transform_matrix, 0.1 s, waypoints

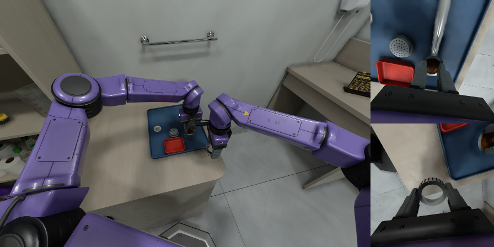R 449 -2 85, 0 0 -100, 93 36 0, 59. L 550 119 50, -1 0 -100, 49 -87 0, 26. Base. Head 16 48. Camera 126 22 565, 65 19 -74, 27 -96 0
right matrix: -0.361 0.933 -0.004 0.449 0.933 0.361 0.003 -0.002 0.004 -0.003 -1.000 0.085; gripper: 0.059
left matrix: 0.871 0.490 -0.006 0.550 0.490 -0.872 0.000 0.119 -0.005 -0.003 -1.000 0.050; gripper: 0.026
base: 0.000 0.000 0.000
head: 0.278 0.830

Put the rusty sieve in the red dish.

right matrix: -0.351 0.936 -0.002 0.449 0.936 0.351 -0.001 -0.002 -0.001 -0.002 -1.000 0.085; gripper: 0.050
left matrix: 0.871 0.490 0.007 0.550 0.490 -0.871 -0.007 0.119 0.002 0.010 -1.000 0.051; gripper: 0.008
head: 0.276 0.830
